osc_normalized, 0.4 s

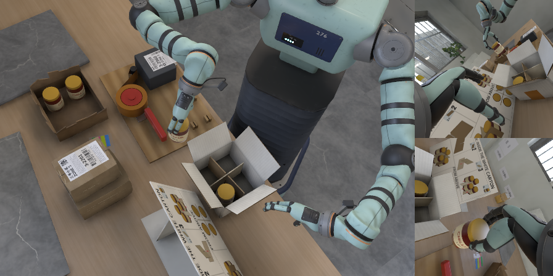R 494 -216 258, 0 -14 -99, 100 4 0, 45, tips 13 9 105, 17 68 105, 3 66 105. L 595 150 237, 4 -42 -91, -10 90 -42, 81, tips 13 10 103, 18 -89 104, 3 -89 105. Base. Camera 1031 52 1282, -46 -15 -88, -45 89 8

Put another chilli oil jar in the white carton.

[0.063, 0.562, -0.028, -0.006, -0.004, 0.441, 0.24, -0.002, 0.006, -0.003, 0.000, 0.000, 0.000, -0.005, 0.001, 0.009, 0.000, 0.003, 0.000, 0.000, 0.000, 0.000, -1.00, 0.000, 0.000, 0.000, 0.000, 0.000, 0.000, 0.000, 0.000, 0.000, 0.000, 0.000, 0.000]
